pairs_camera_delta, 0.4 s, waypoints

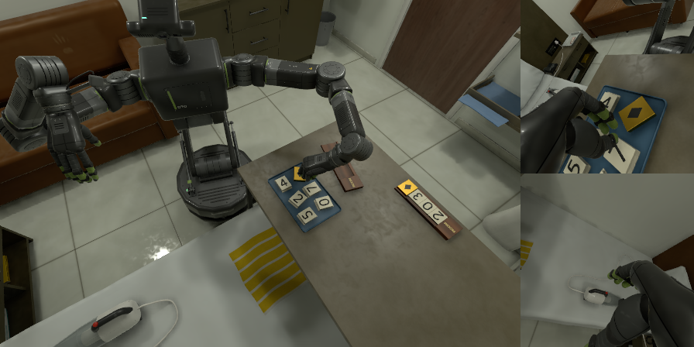R -443 -38 668, 1 53 85, 23 82 -52, 96, tips 15 -12 123, 21 106 124, 4 106 125, -13 107 122, -28 104 102. L 183 5 915, 1 54 84, 99 9 -7, 4, tips 15 -38 125, 24 -57 126, 6 -57 125, -10 -40 66, -22 -39 59. Base. Camera 849, -1 -54 -84

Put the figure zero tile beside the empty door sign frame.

R: position x=+0 y=+1 z=+0 rotation rx=+0.0 ry=+0.1 rz=+0.0 thumb thumb_x=+0 thumb_y=+0 thumb_z=+0 | L: position x=+4 y=+8 z=-3 rotation rx=+0.0 ry=-5.2 rz=-8.2 grip=+25 thumb thumb_x=+0 thumb_y=+15 thumb_z=+0 index index_x=+0 index_y=-14 index_z=+0 middle middle_x=+0 middle_y=-14 middle_z=+0 ring ring_x=+0 ring_y=+0 ring_z=+0 little little_x=+0 little_y=+0 little_z=+0 | base forward=+0 left=+0 turn_left=+0.0
